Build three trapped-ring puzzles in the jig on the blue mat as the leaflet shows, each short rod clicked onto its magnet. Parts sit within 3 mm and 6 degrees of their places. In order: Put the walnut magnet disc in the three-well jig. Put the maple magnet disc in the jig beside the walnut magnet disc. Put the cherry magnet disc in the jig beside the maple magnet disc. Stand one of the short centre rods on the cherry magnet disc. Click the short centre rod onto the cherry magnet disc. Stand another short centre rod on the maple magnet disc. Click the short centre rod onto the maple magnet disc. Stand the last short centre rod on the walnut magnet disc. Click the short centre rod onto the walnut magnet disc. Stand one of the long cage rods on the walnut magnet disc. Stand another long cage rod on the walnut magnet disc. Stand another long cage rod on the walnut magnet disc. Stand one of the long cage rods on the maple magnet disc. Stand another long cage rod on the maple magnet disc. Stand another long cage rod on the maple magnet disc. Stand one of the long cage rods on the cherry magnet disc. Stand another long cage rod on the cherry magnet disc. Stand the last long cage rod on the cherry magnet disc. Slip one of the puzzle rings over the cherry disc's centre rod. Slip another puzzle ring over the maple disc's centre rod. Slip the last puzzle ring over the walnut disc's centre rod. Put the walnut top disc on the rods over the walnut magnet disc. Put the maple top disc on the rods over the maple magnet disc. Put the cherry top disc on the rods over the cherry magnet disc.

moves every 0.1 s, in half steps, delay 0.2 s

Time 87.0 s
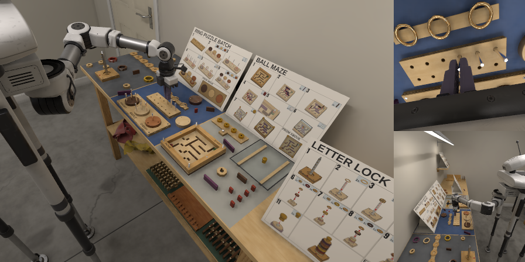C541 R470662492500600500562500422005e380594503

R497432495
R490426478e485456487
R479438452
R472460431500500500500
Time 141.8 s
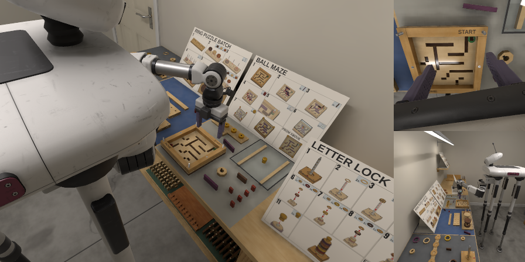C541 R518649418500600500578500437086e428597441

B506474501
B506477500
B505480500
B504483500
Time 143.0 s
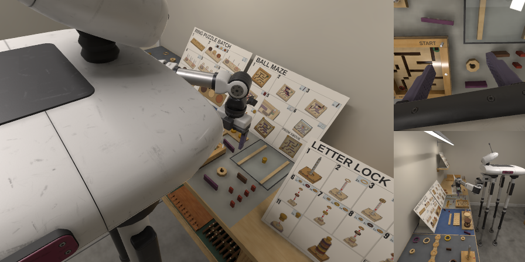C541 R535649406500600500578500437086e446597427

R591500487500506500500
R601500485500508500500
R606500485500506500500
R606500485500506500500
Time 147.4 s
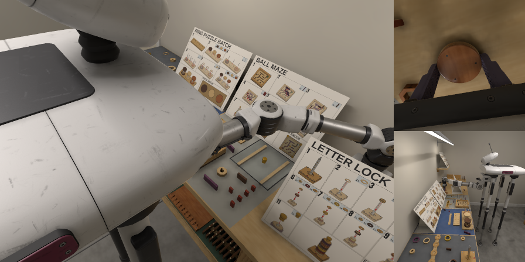C541 R643672373500600501555500417069e554610393

R489412505
R477406513500498500500
R453418527498494501500
R428440539498492501500
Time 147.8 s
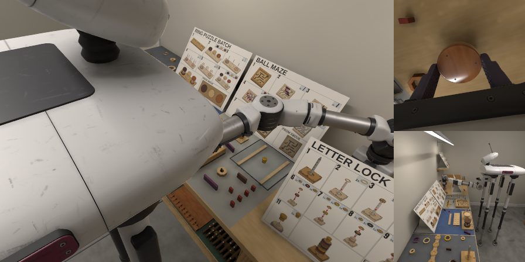C541 R642660373500600501555500417069e554604394

R411468549500492500500
R403488553501492502500
R401498552499490503500
R401500552499490503500
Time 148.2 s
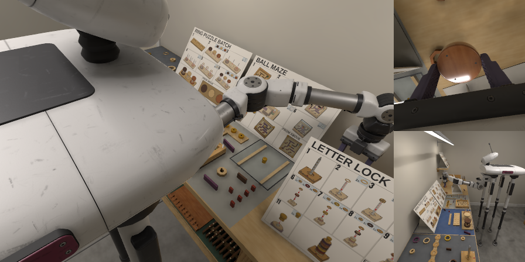C541 R629647381501600501559500420069e541596407

R400502554498490501500
R401500554498490501500
R401500552498490501500
R401500552501490502500
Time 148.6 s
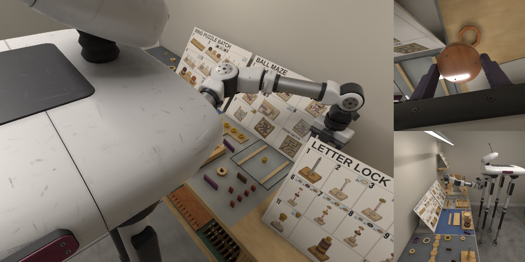C541 R608647392501600501565500424069e521594422

R401502554501490502500
R401502554498490501500
R401502554498490501500
R401500554500490500500
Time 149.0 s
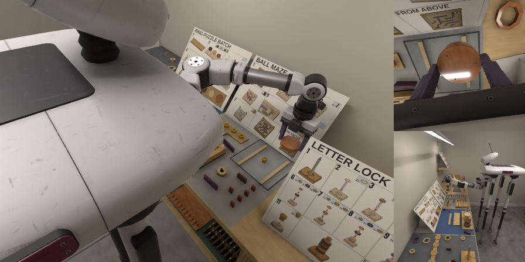C541 R587647404501600501570500429069e499594430

R401500552501490502500
R401500552499490503500
R402500551498490501500
R403500553500490500500
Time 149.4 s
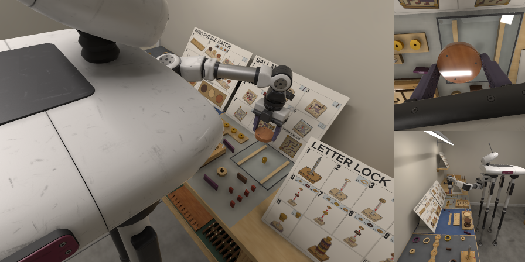C541 R565647416501600501576500435069e476594433

R403500553500490500500
R401500552500490500500
R401500552501490502500
R403500553501490502500
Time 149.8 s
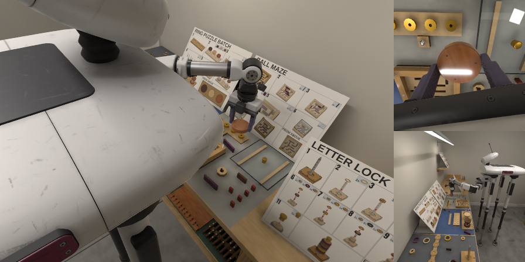C541 R545647427501600500580499440069e453596430

R403500553498490501500
R403500553500490500500
R401500552501490502500
R402500551501490502500
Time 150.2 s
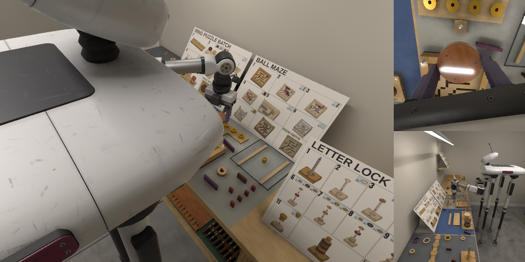C541 R523647439501600500584499446069e434599422

R403500553500490500500
R403500553500490500500
R402500551500490500500
R402500551501490502500
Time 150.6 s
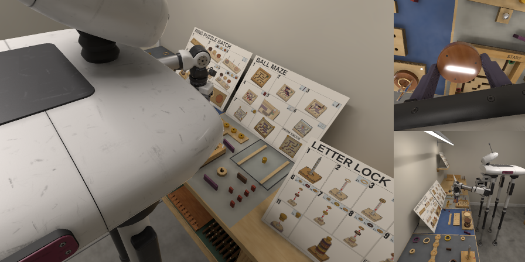C541 R502647451501600500588500453069e420601413

R407500551501490502500
R414500548500492500500
R433500536500494500500
R454500524
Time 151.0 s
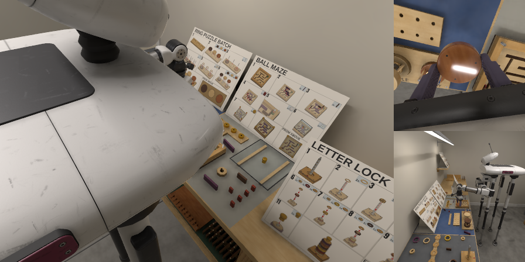C541 R482647462500600500591500460069e412603405

R477500511501498502500
hold
hold
hold
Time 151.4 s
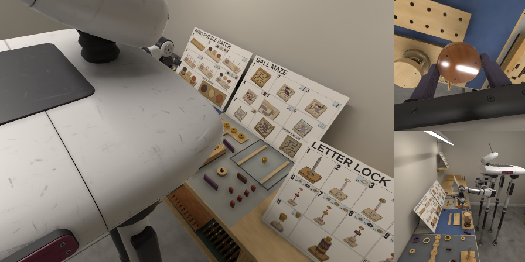C541 R471647468500600500593500462069e409603402

hold
B499500500
B490500499
B475501497
B462502496
B457503496
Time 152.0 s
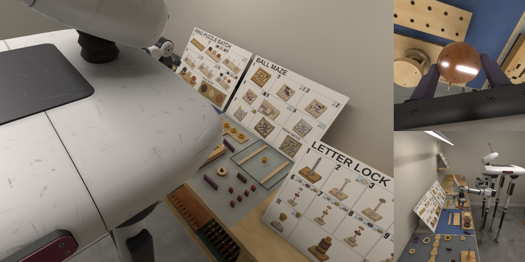C541 R470647467500600500593500462069e408603401

B462502497
B476501498
hold
hold
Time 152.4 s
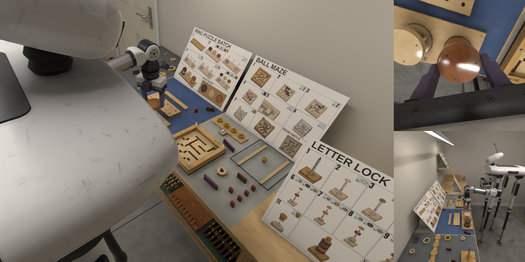C541 R458647457500600500592500461069e396603392

hold
hold
hold
hold
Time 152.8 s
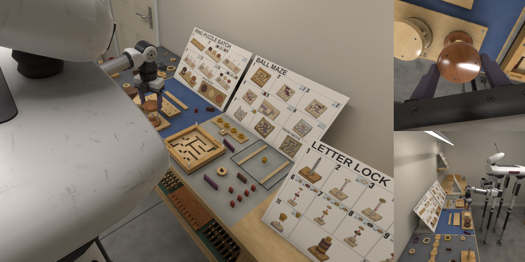C541 R457647456500600500592500461069e395603391

hold
R499504498
R496510497
R496516497
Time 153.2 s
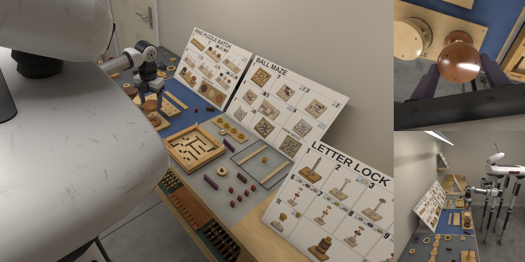C541 R457647456500600500592500461069e395603391

R499516498
R500510500
hold
hold
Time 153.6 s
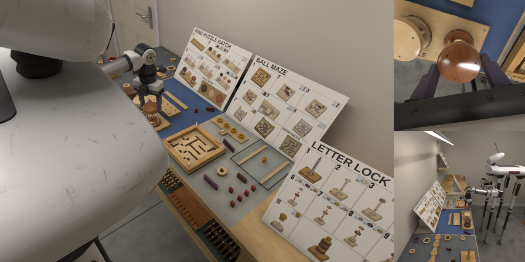C541 R457650455500600500592500461069e394605390

hold
R501502502
R502506504
R502510504502500499500
R502510504
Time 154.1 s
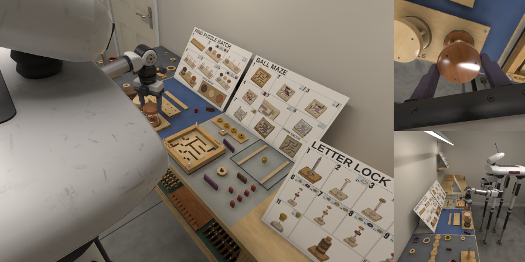C541 R457651455500600500592500461069e394605390

R501512502
R501512502
R500512500
R500510500
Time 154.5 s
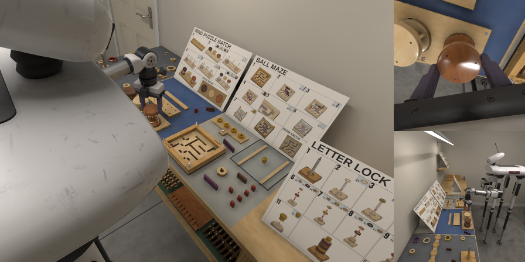C541 R457653456500600501592500461069e394606390

R500510500
R500508500
hold
hold
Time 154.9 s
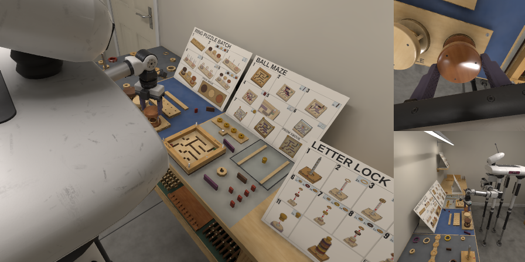C541 R457655456500600501592500461069e394607390

R500500500500500500511
hold
hold
hold
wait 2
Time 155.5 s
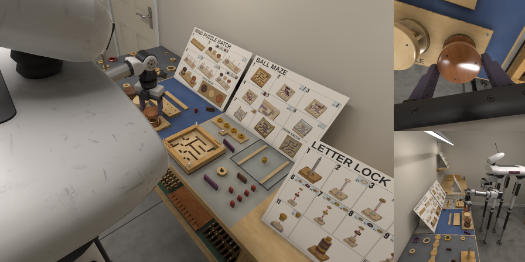C541 R457656456500600501592500461079e394608390

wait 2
R500480500
R500456500500500500520
R504432503
R507418506
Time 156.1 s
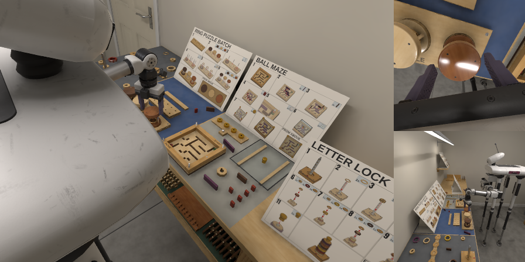C541 R457653456500600501592500461080e394607390

R511414510e521446512
R515422513e527428509
R515440513e523442507
R511458508
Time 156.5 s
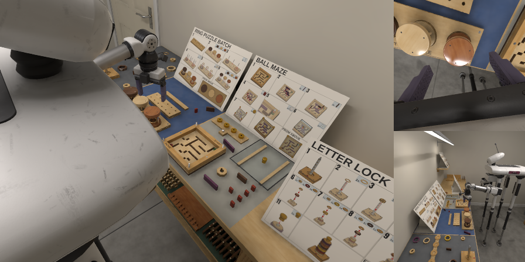C541 R459636458500600501592500461100e397598392

R506480504
hold
R500500500
hold
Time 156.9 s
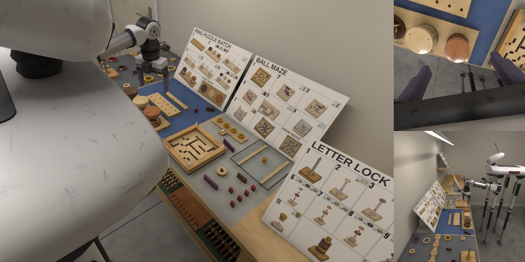C541 R461628459500600501592500461100e400589393

hold
hold
hold
hold
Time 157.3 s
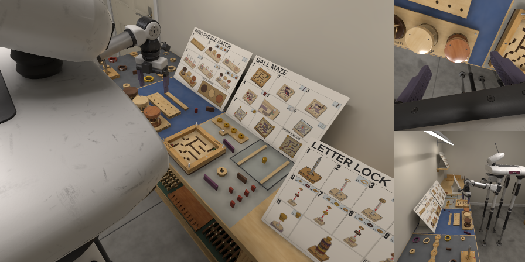C541 R461628459500600501592500461100e400589393

hold
hold
hold
hold
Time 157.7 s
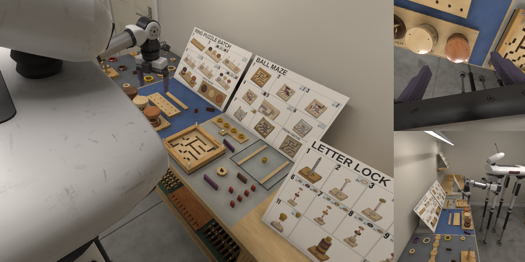C541 R461628459500600501592500461100e400589393

done
